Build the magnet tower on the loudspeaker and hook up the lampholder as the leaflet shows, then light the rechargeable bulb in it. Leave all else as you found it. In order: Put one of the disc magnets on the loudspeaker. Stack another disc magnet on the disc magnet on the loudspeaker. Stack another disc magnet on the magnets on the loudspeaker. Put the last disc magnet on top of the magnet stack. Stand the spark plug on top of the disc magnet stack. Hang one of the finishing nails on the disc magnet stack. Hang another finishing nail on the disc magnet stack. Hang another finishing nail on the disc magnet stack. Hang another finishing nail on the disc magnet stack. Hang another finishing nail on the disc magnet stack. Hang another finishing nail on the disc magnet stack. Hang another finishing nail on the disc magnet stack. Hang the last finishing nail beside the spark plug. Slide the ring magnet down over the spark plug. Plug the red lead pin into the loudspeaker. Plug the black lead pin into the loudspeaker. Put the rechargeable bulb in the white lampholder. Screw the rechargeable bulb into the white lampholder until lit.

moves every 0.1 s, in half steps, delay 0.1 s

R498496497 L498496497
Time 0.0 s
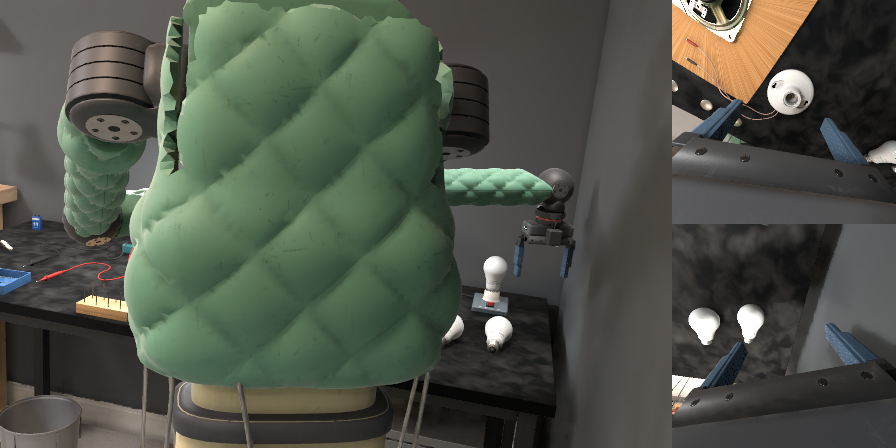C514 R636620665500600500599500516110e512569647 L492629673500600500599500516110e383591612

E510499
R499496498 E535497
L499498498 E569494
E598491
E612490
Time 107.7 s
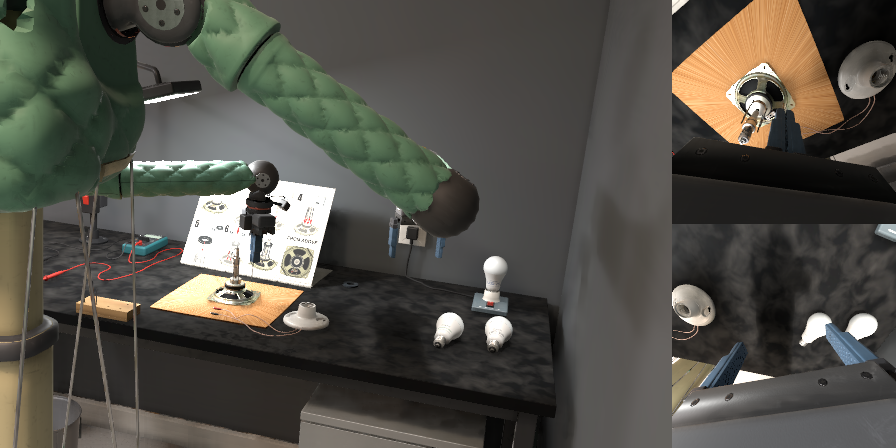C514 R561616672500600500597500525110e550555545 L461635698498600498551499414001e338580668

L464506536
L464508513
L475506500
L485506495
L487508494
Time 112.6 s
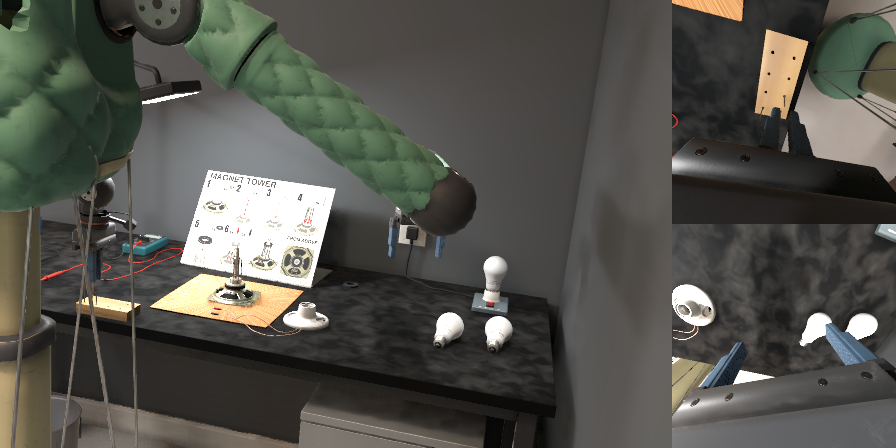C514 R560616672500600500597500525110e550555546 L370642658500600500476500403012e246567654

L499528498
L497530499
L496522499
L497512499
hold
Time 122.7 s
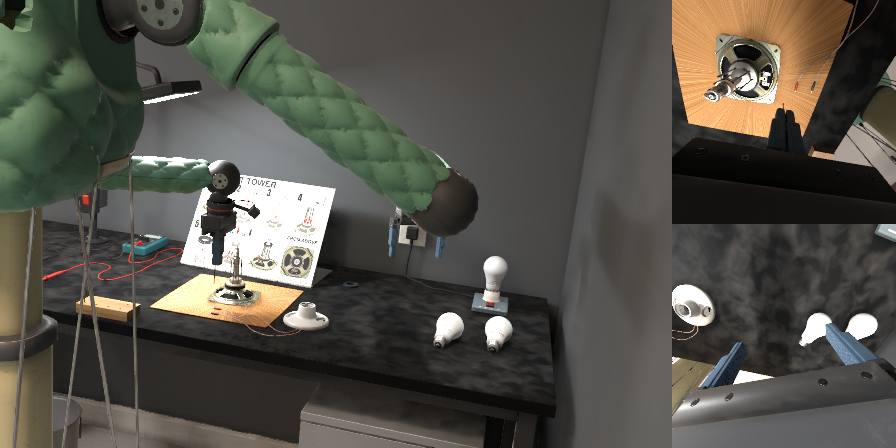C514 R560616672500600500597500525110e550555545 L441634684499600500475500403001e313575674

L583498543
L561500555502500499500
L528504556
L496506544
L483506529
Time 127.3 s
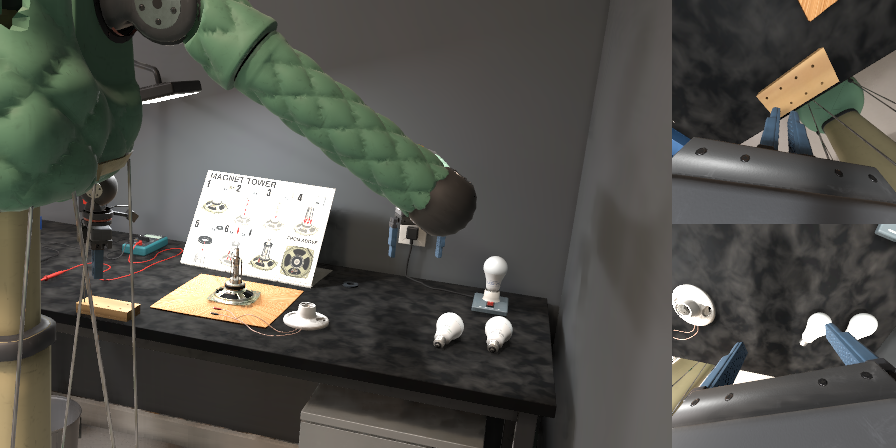C514 R560616672500600500597500525110e550555545 L369641661500600500547500412012e244575642

L478500493500496500500
L490500495
hold
L496498499
hold
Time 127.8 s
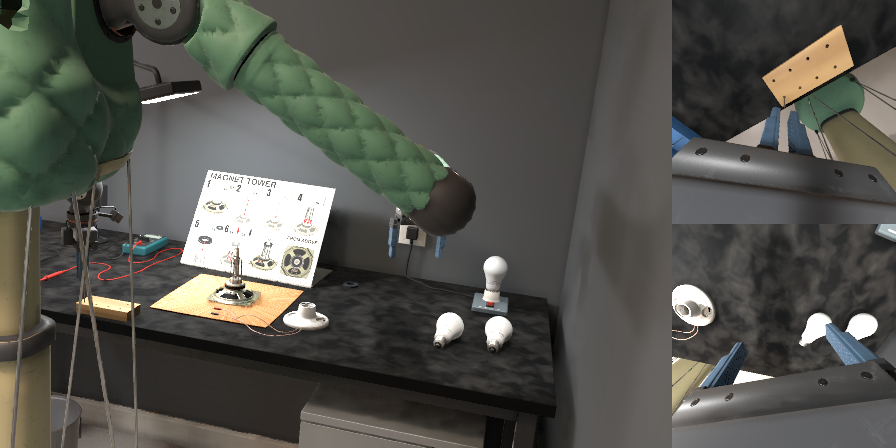C514 R560616672500600500597500525110e550555546 L363642659500600500551500414012e239573639

hold
hold
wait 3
L499500498
hold
L497500499
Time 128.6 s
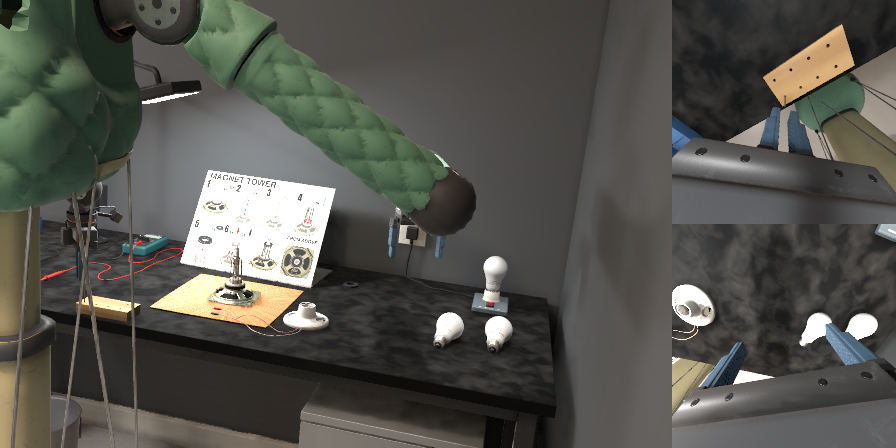C514 R560616672500600500597500525110e550555546 L363642659500600500551500414012e239573639

hold
hold
L497512499
L497526499
L499530498
L499524498
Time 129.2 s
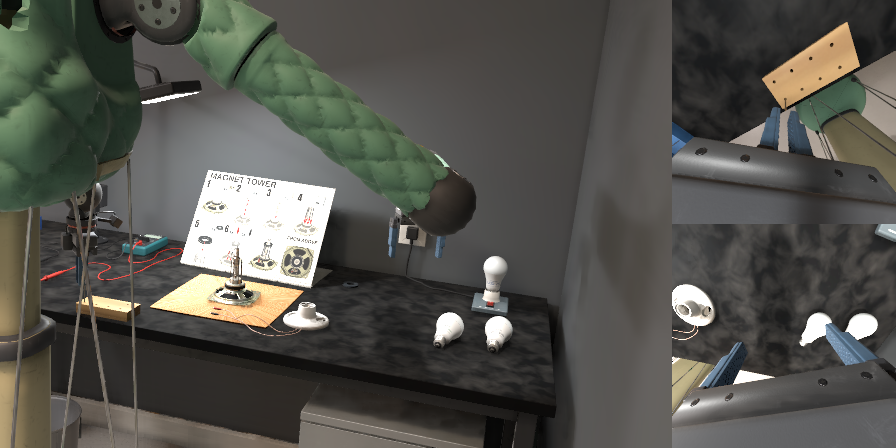C514 R560616672500600500597500525110e550555546 L362646659500600500551500414012e239574638

L497514499
hold
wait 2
L499498498500498500487
hold
hold
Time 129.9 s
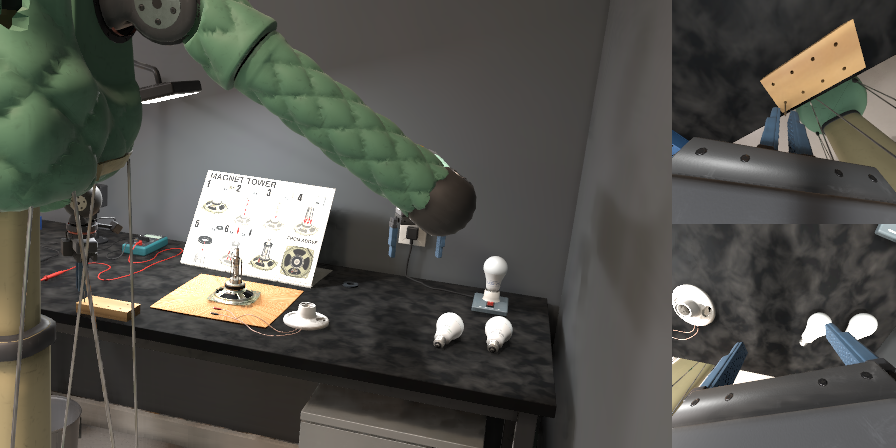C514 R560616672500600500597500525110e550555546 L363649659500600500551500414012e240575637

hold
hold
hold
hold
hold
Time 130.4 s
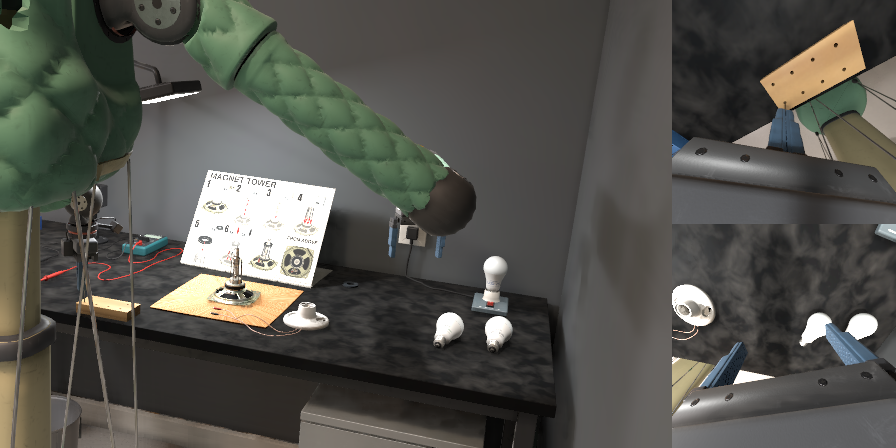C514 R560616672500600500597500525110e550555546 L363649659500600500551500414000e240575637

hold
L497466499
L503438501
L526430514
L556438527e555512549
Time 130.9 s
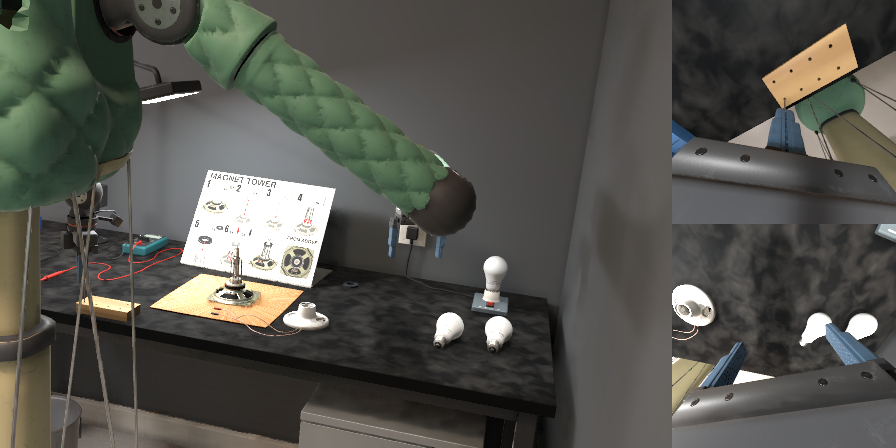C514 R560616672500600500597500525110e550555546 L363643659500600500551500414001e239574638

L582462541499500498500
L592488546
L602498549
L601498547
L599498548502500499500
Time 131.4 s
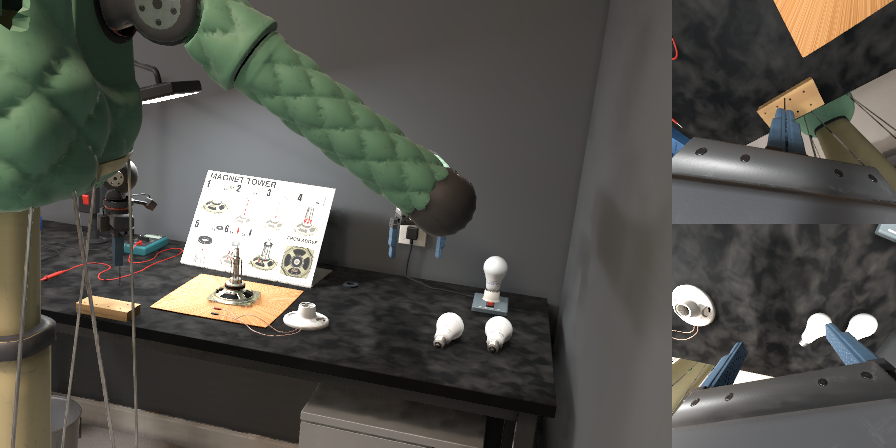C514 R560616672500600500597500525110e550555546 L384635669500600500551499414001e259580649

L597498547
L596498545
L599498548501500497500
L599500548
L599498548e608496536
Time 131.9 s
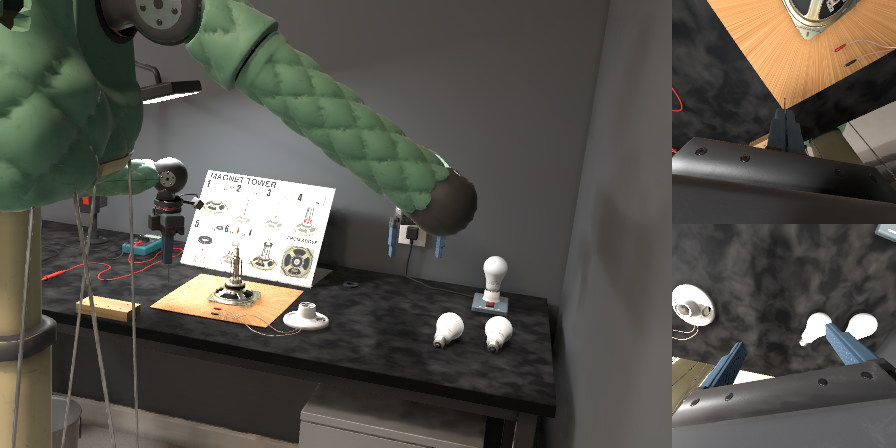C514 R560616672500600500597500525110e550555545 L410635682501600500551500414001e286585659

L597498547
L592498546
L579500538
L561500530503500497500
L538502518
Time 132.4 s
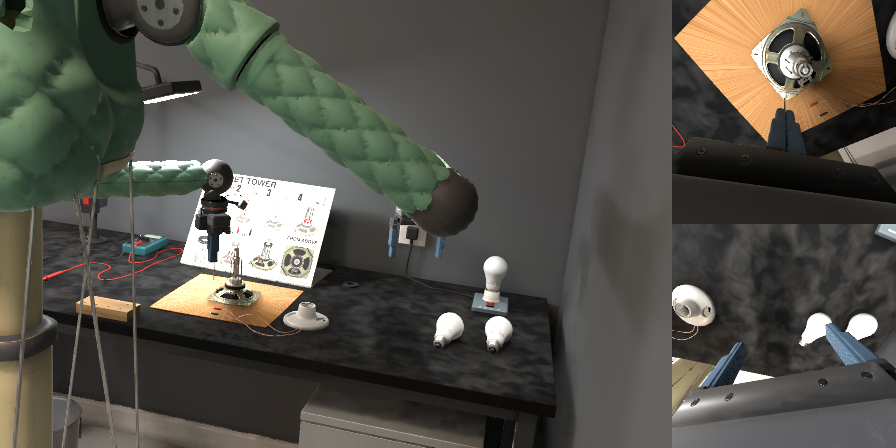C514 R560616672500600500597500525110e550555545 L436636695501600500551499414001e312583666

L520504510
L509506507500500500500
L508506506
L505504502
L503502501
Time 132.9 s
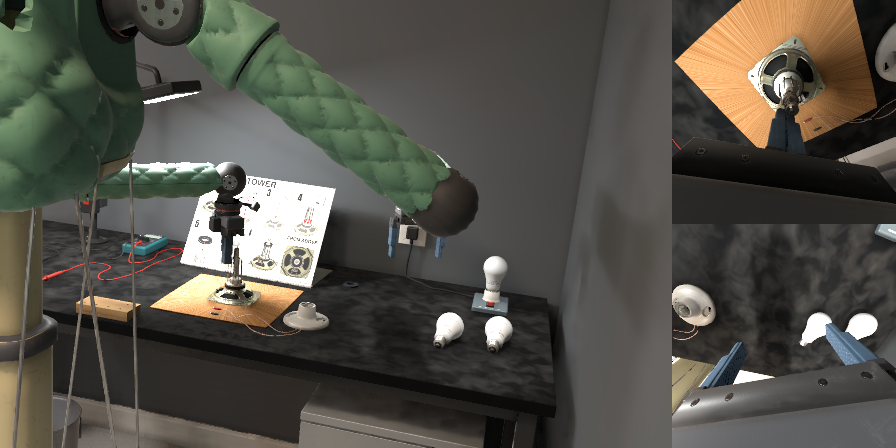C514 R560616672500600500597500525110e550555545 L443638698502600501551500414001e319583667

L500500500
hold
hold
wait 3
L497496497
hold
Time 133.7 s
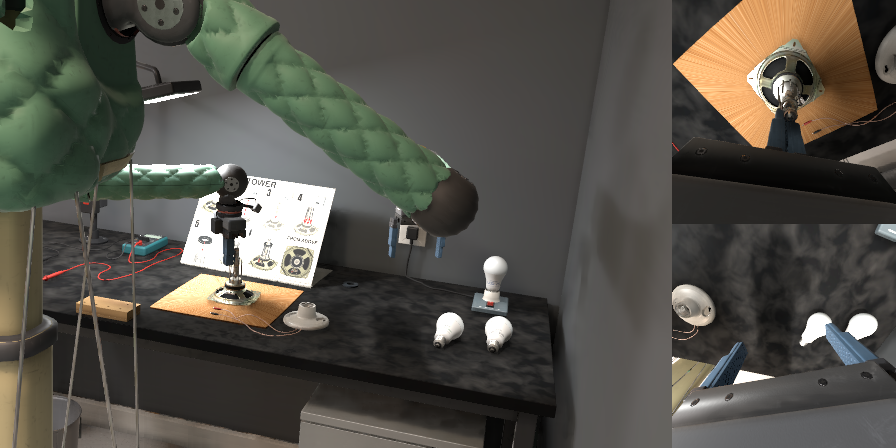C514 R560616672500600500597500525110e550555545 L443639699502600501551500414001e319583667

hold
L497496499
hold
L497496499500500500510
L497498499500500500509
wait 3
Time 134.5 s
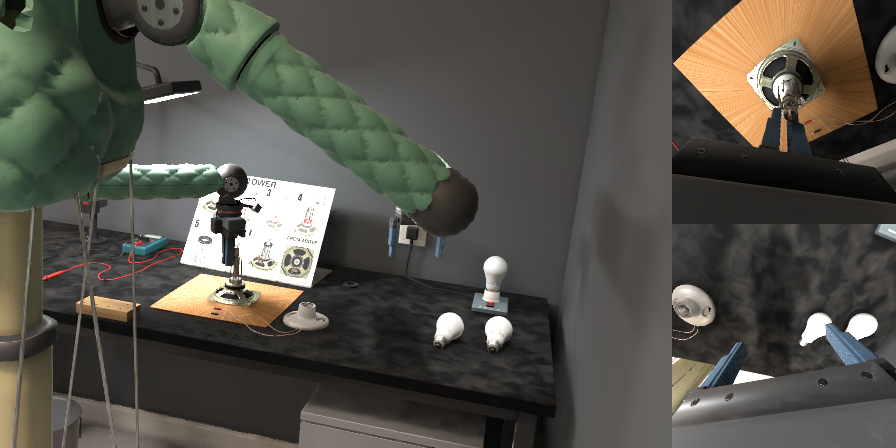C514 R560616672500600500597500525110e550555545 L443639699502600501551500414009e319583667

hold
R486504515500492500460 L478486486
R474516535500484500460 L455478473500502500500
R458528557500476500460 L431482460501514502500
R451534572500472500465 L418490454499526504500
R447538580500468500500 L413494450498530507500
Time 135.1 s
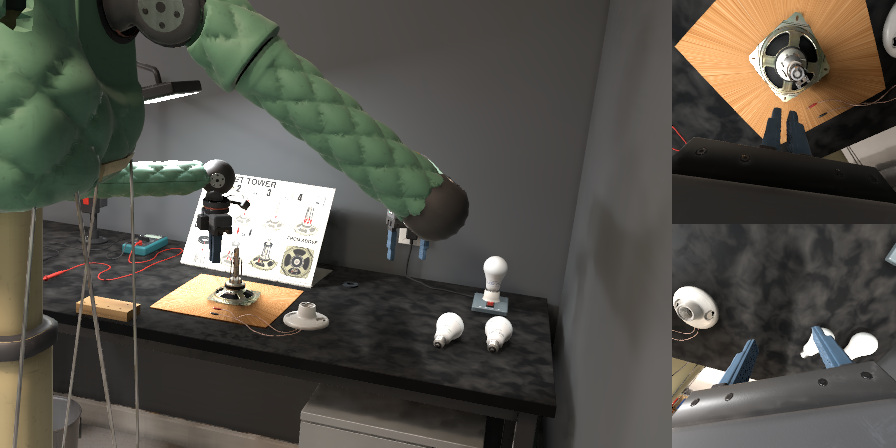C514 R555621681500600500593500537065e548559552 L433636692501600501546501411009e311583666

R449540579501466497500 L410496449496532508500e432484507
R449540577502466499500 L411498446497534510500e432480507
R449538577502468499500 L414498447497532510500e436480503
R446540581500466500500 L414496448496532508500
R447540580500466500500 L418498452496530508500
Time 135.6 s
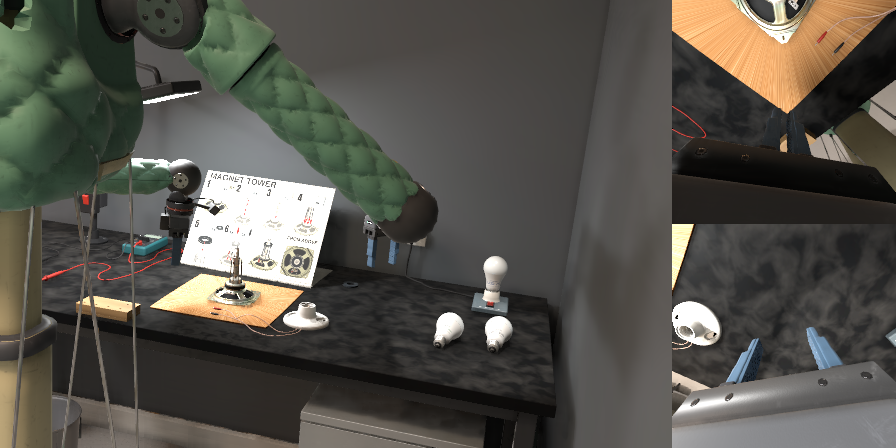C514 R542632702500600500578500563062e539566573 L411635679494600500518501402009e290580666

R447538580502468499500 L434498464498524505500
R447538578502468499500 L457498473498516505500
R447540578502466499500 L478498485499508503500
R451540578502468499500
R457540583502468499500 L497498499
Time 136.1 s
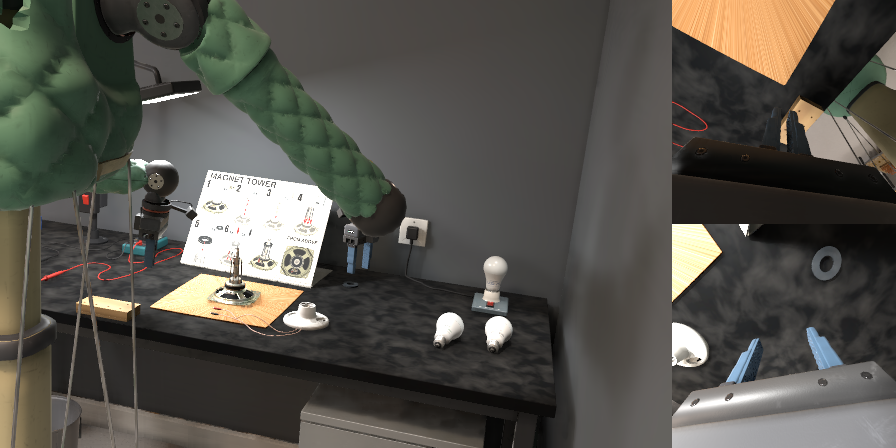C514 R528644723499600500555501584062e527570595 L399635672490600500502500400009e278576665

R467538588501472497500
R487534589501484497500
R502528586
R510520566502500499500
R510512545
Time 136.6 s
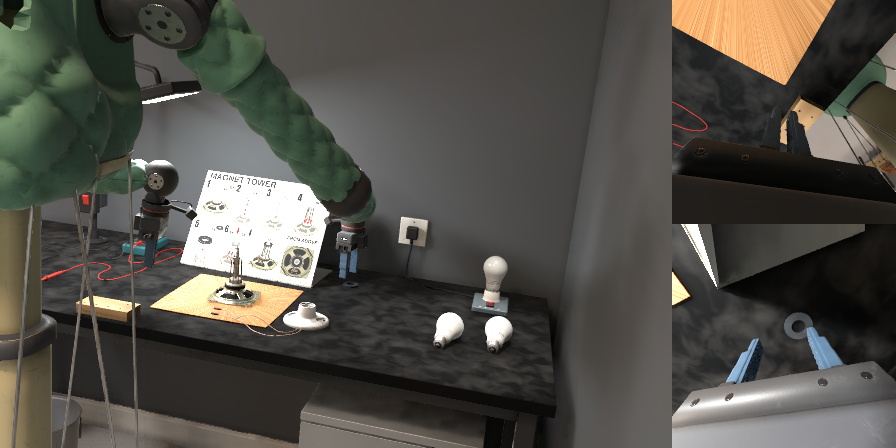C514 R524654747500600500541500591062e511567621 L398635673490600500502500400009e278576665

R507504521
R501498510
hold
R499498498500500500500
hold
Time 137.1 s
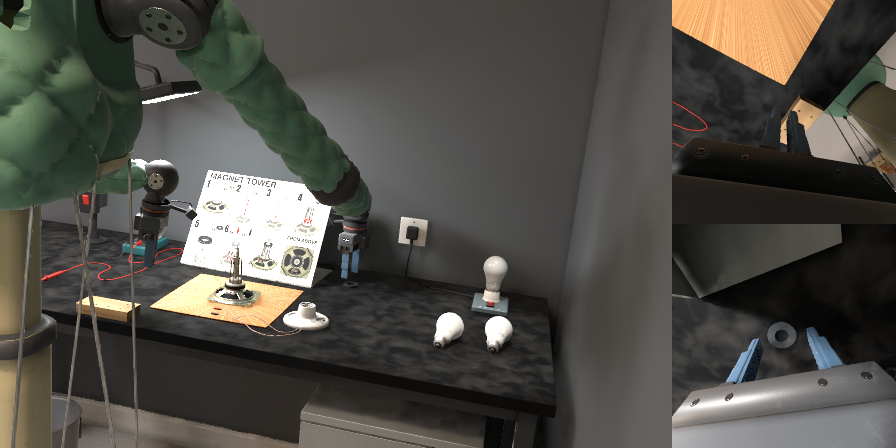C514 R526656752500600500541500591062e505564630 L399635672490600500502500400009e278576665

hold
R497494497
hold
hold
hold
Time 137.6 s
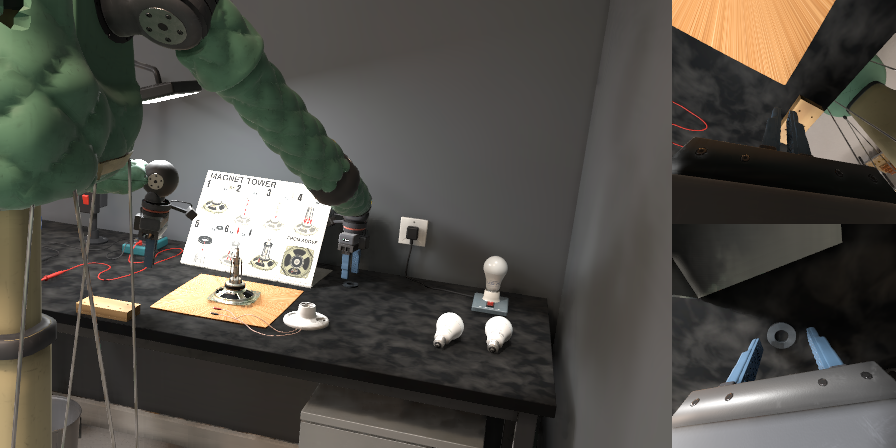C514 R526656752500600500541500591062e505564631 L399635673490600500503500400009e278576665

R497512492
R498528488
R496532489
R497522492
hold
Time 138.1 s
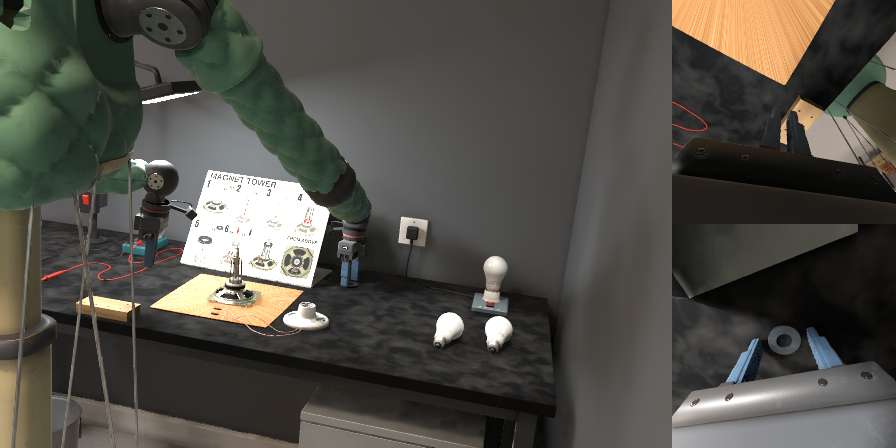C514 R525662750500600500541500591062e503565631 L399635672490600500502500400009e278576665

R499498496
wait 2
R499496496500500500460
R497496497500500500460
R497494497500500500460
R497494497500500500460
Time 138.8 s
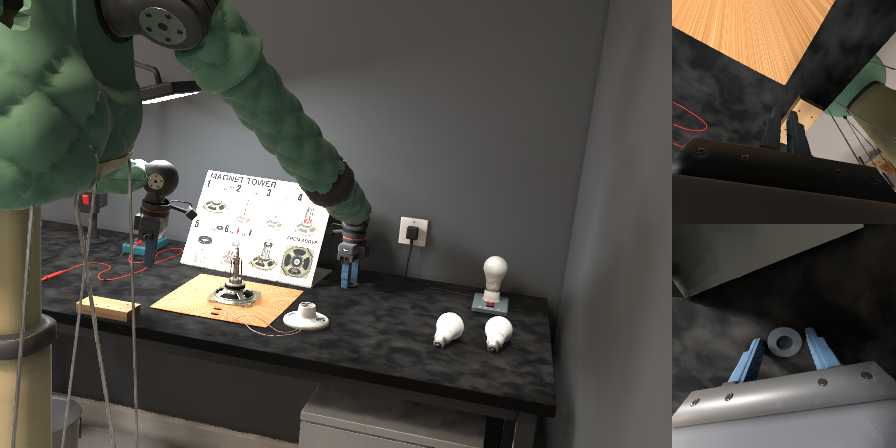C514 R526663750500600500541500591048e502565632 L399635672490600500502500400009e278576665

R499496496502500499490
R497494497502500499490
R499494496499500498490
hold
R497494499500500500500
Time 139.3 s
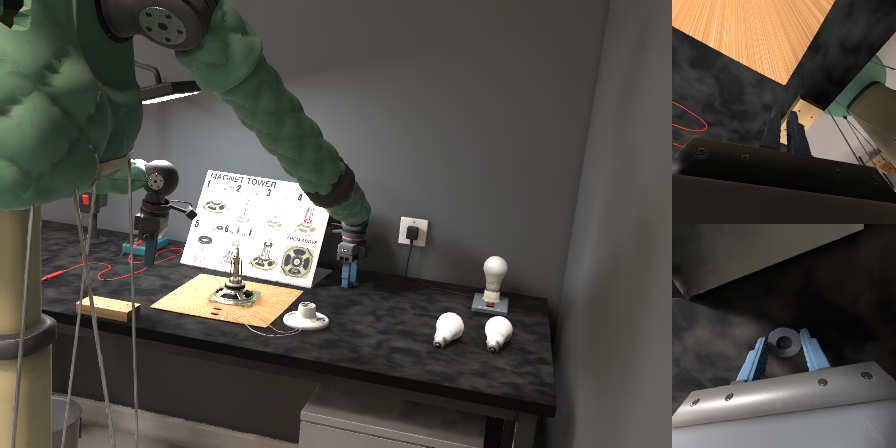C514 R526663750500600500541500591045e502565631 L399635672490600500502500400009e278576665

R497496497
hold
hold
hold
R496466495
R494436489
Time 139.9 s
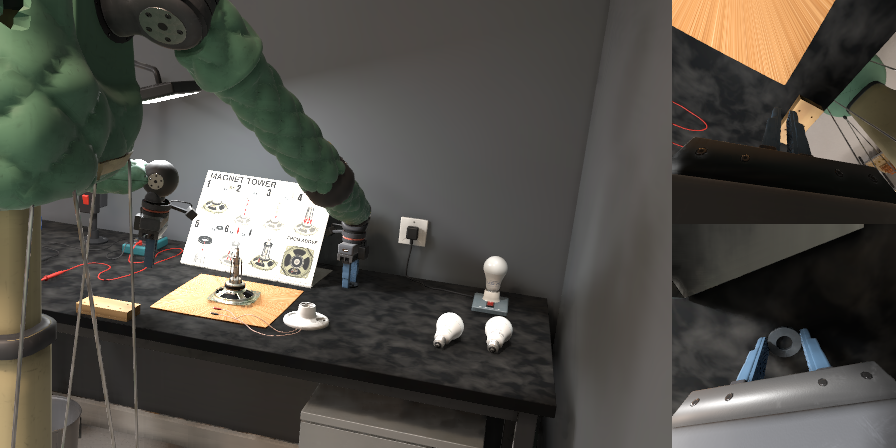C514 R526663750500600500541500591045e502565632 L399635672490600500502500400009e278576665

R494414470
R485406452
R481406439
R472412438e547500447
R456422439
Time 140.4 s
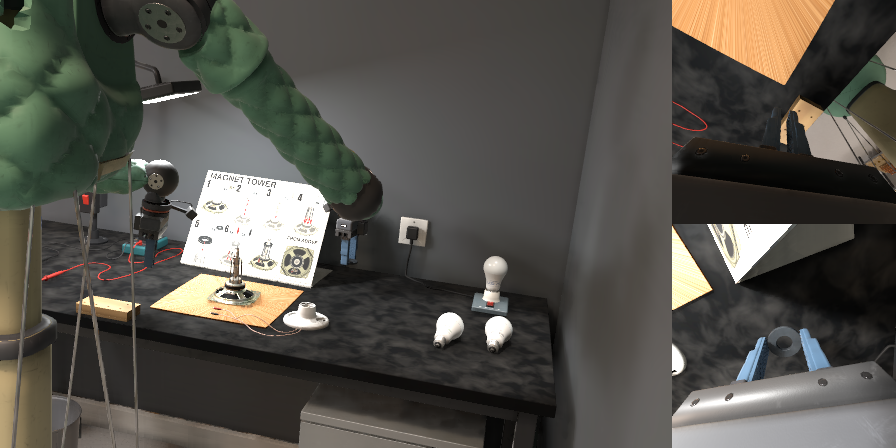C514 R523641740501600501541499591045e517567615 L399635672490600500503500400009e278576665

R437432441
R418452448
R407466452
R400478456
R399480459
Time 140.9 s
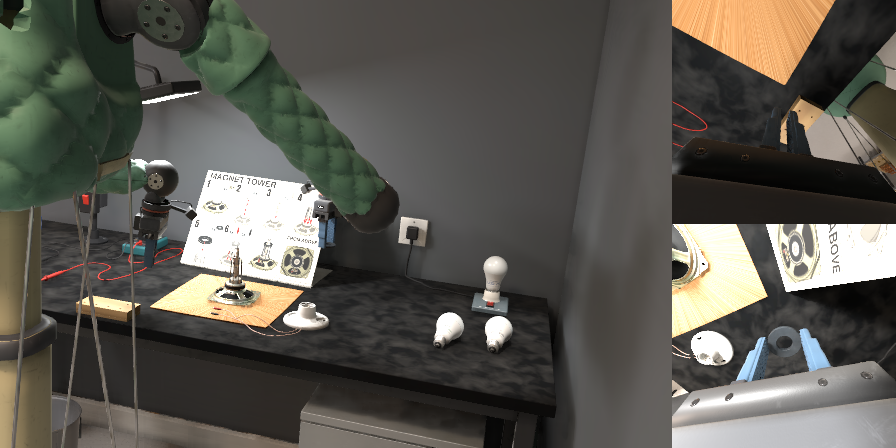C514 R504628726501600501541499591045e524570601 L398635673490600500503500400009e278576665

R394482458
R397482460
R396482458
R394482458
R396484458
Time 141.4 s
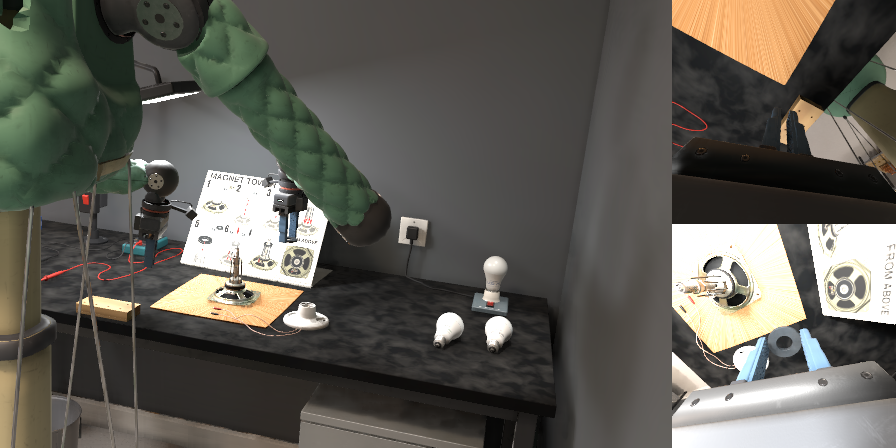C514 R478624716500600501541499591045e521576597 L399635672490600500502500400009e278576665

R399484459
R399484455
R405490453
R427494460
R450494471
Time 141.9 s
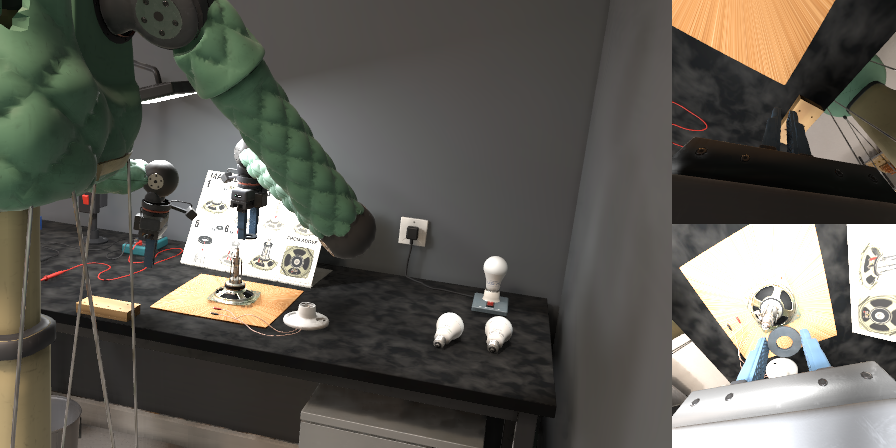C514 R452621705500600500541500591045e514583595 L398635672490600500502500400009e278576665

R471496483
R483498489
hold
hold
hold
hold
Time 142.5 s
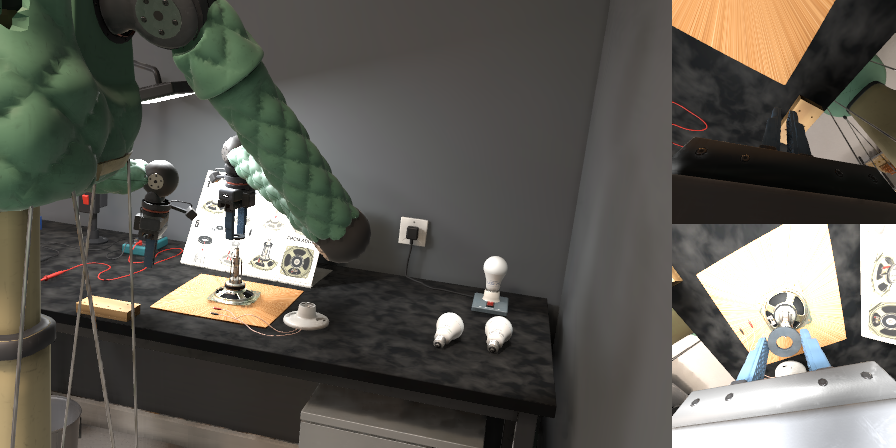C514 R447621702500600500541500591045e511585594 L398635672490600500502500400009e278576665

hold
hold
hold
R499498498
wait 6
R499514498
R502530499
R500536500
R500530500
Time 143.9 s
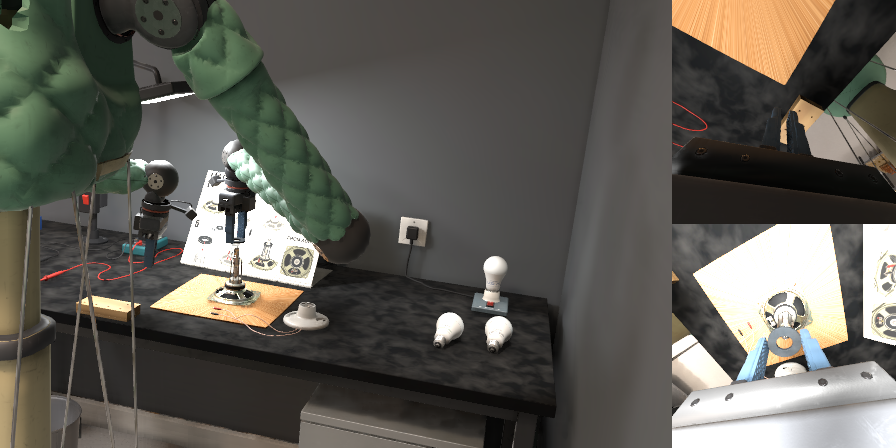C514 R447624701500600500541500591045e511585594 L398635672490600500502500400009e278576665

R499528498
R499524498
R497514499
R499506498
hold
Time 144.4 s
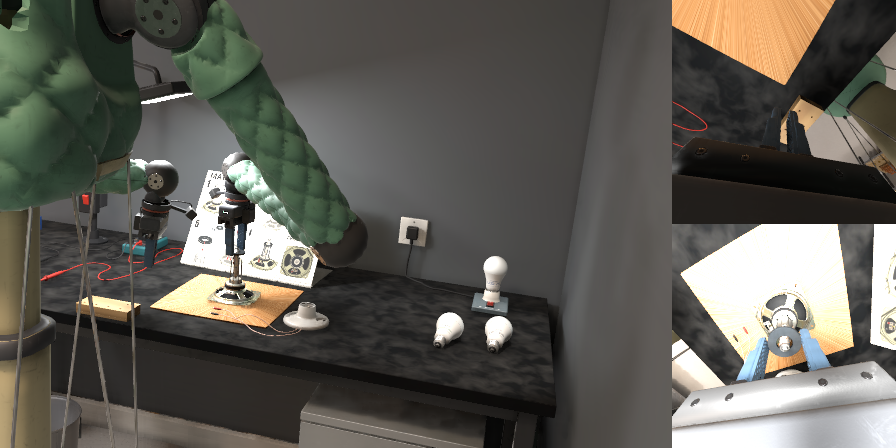C514 R447632702500600500541500591045e510587592 L398635672490600500502500400009e278576665

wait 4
R497498499
R499500498
R499504496
R499506496
R499508498
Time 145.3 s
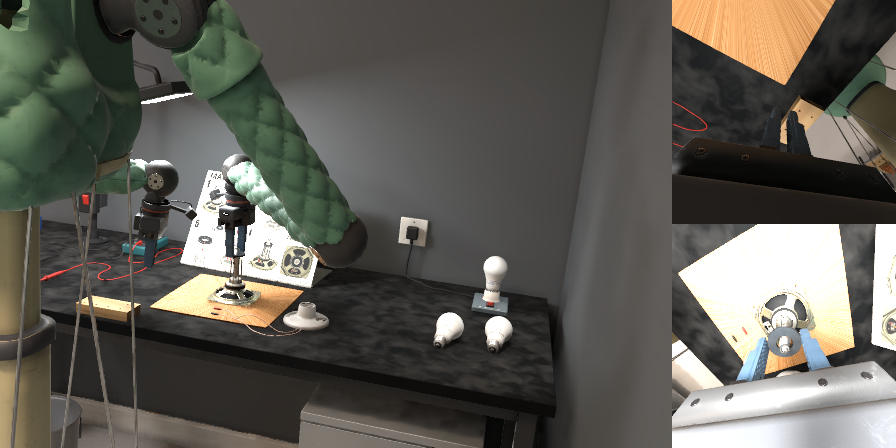C514 R447633702500600500541500591045e510587592 L398635672490600500502500400009e278576665

R499510498
R497508499
R497504499
R499500498
R499496498
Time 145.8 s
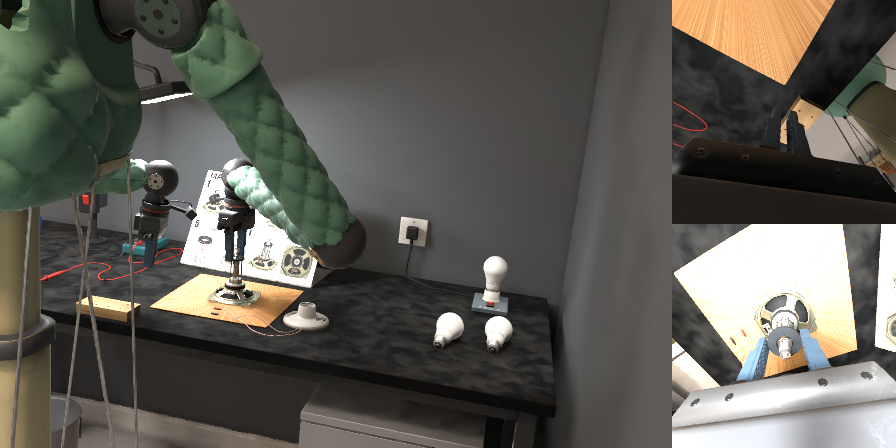C514 R447635702500600500541500591045e509587592 L398635672490600500502500400009e278576665

hold
hold
hold
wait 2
R499498498500500500515
hold
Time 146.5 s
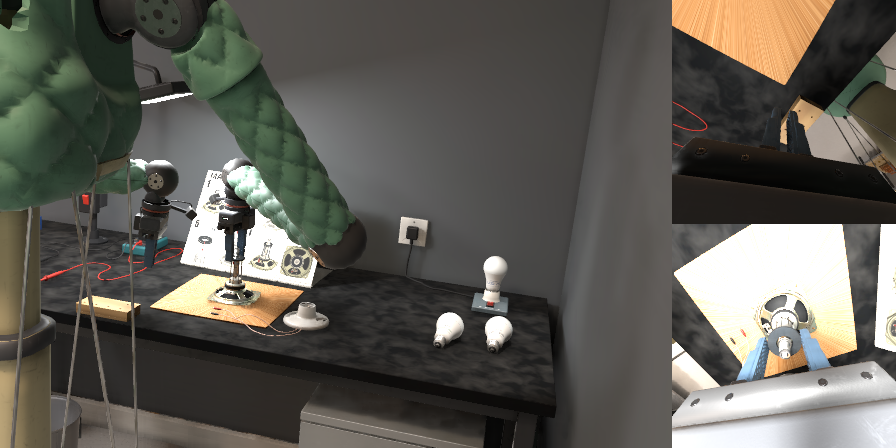C514 R447635702500600500541500591045e510587592 L398635672490600500502500400009e278576665

hold
hold
R497496499
R497478499
R499452498
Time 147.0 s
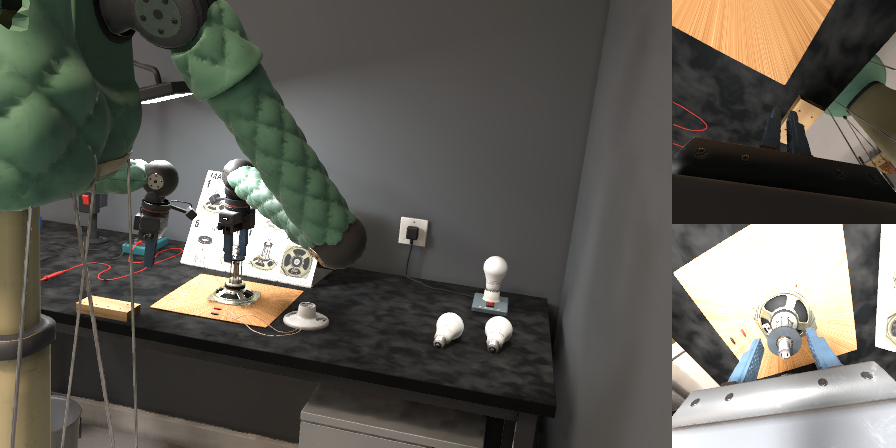C514 R447635702500600500541500591060e509587592 L398635672490600500502500400009e278576665

R499436498
R499438496
R497458499
hold
hold
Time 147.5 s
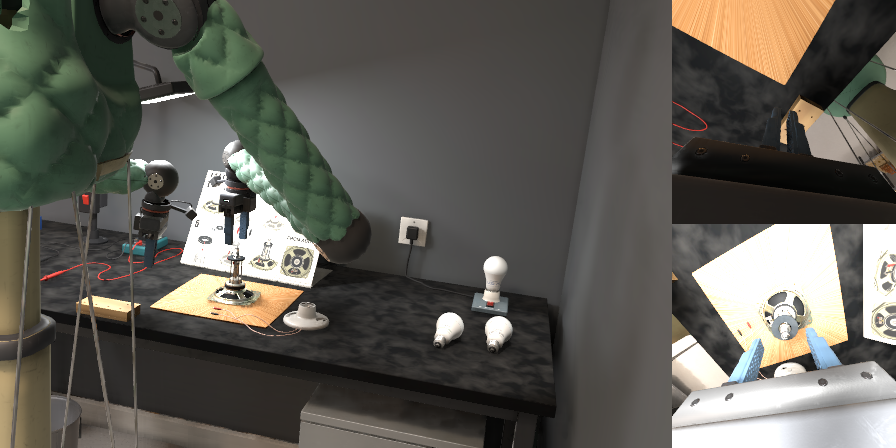C514 R448623702500600500541500591060e512585594 L398635672490600500502500400009e278576665

hold
R518498492500506500528 L499498498500500500514
R542500485497514499500
R571502477496524499500
R589502471495530498500
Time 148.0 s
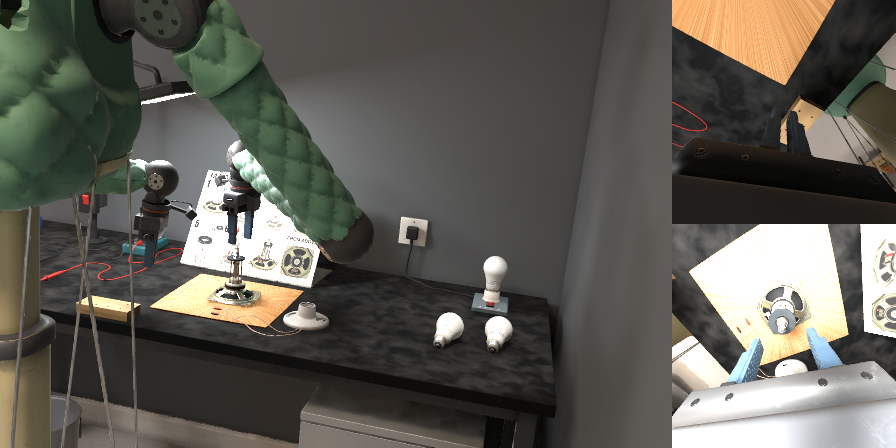C514 R452623700500600499545501589072e513584592 L398636673490600500502500400018e278576665

R603504466495532498500
R603504466495532498500
R605504468495534498500
R601504469495534498500 L500498500
R601504469495534498500 L516504499501504508500
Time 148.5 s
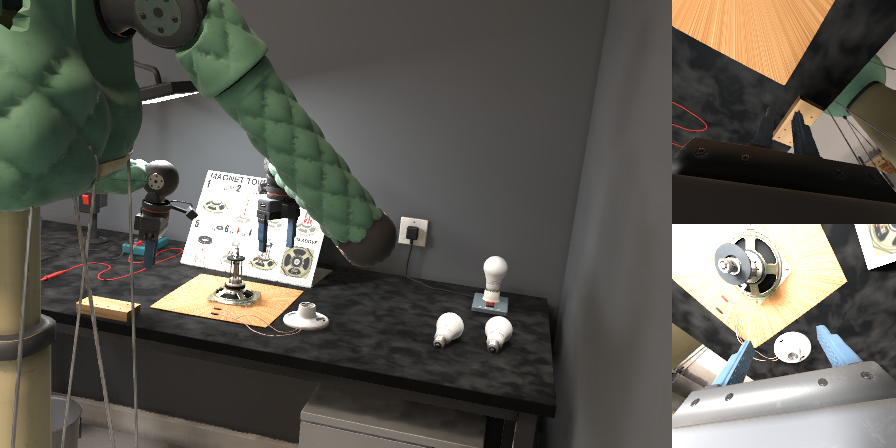C514 R477624693501600495568503573088e523581579 L399635672490600500503500400023e278576665

R601504469495534498500 L537514496501508516500
R603506468493534498500e519490468 L561522493504512524500
R603504466493534498500 L574528493504514530500e638504532
R603504466494534496500 L582528492504516535500e658474553
R601502469494532496500 L581528495504516535500e665442567
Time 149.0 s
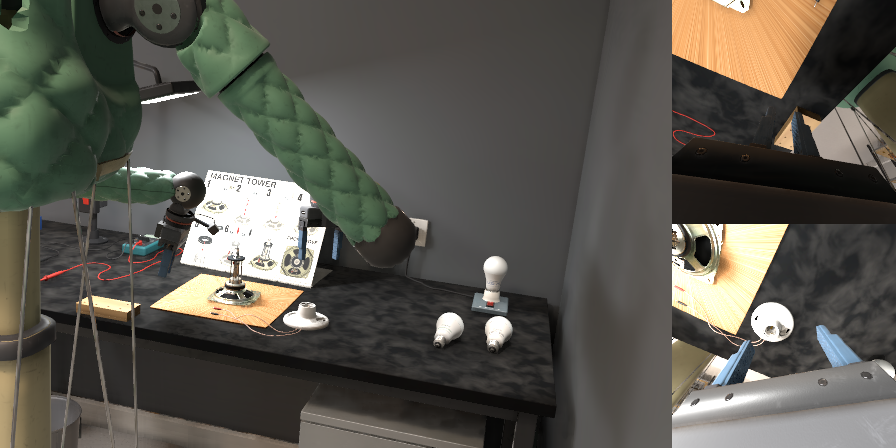C514 R505627685499599489588506548088e531577567 L410640672474597503494501400023e299578670

R597502468495532498500 L577526496505516532500e673424565
R599502468495534498500 L579526496505516532500e685420550
R601502467495534498500 L577526503505516532500e684426525
R598502466495534498500 L569526510504514528500e668438503
R599502468494534496500 L547520524501508516500e619452496
